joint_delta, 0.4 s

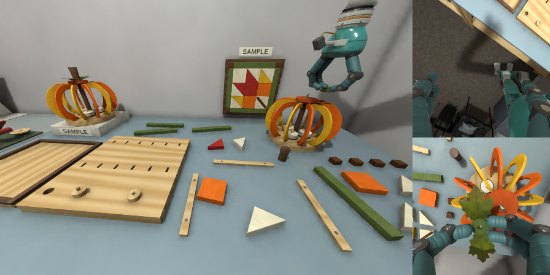R joints 70 98 -65 89 101 -83 23, 420 -533 162, 0 -2 -100, 97 -25 1, 20, tips 0 -21 129, 12 16 130, -12 16 130. L joints 107 110 -71 124 -61 101 -49, 299 371 317, 0 0 -100, 0 -100 0, 126, tips 0 75 145, 12 -74 147, -12 -74 147. Torso joints 476. Base. Head -25 29. Camera 190 -39 235, 79 -37 -48, -43 -90 0

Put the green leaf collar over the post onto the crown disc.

R520433507428477477495485t500503499i500497499m500498499 L500500500500500500500500 B500500500
